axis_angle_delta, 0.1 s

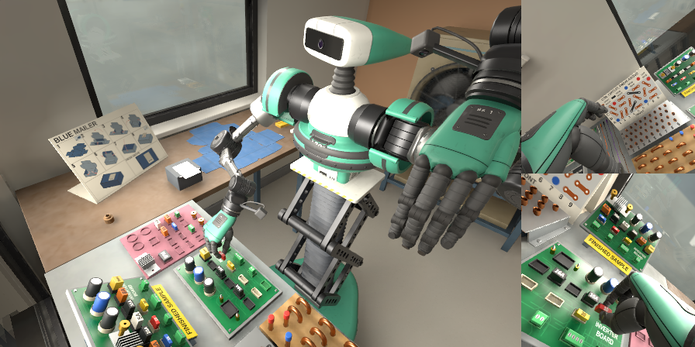R 451 -65 71, 0 0 -100, 100 0 0, 0, tips 15 37 125, 16 57 126, 7 44 69, -10 41 61, -22 40 55. L 439 388 539, 0 0 -100, -100 0 0, 96, tips 15 12 123, 21 -106 124, 4 -106 125, -13 -107 122, -28 -104 102. Base. Camera 775 449 783, -56 -60 -57, -73 69 0

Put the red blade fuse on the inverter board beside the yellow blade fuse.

right position: -0.9 5.3 -0.4; rotation: 0.23 -0.79 -0.57 0.9; thumb: 0.1 0.7 -0.2; index: 0.1 -0.7 -0.2; middle: 0.0 0.0 0.0; ring: 0.0 0.0 0.0; little: 0.0 0.0 0.0
left position: 0.0 0.0 0.0
base: 0.0 0.0 0.0
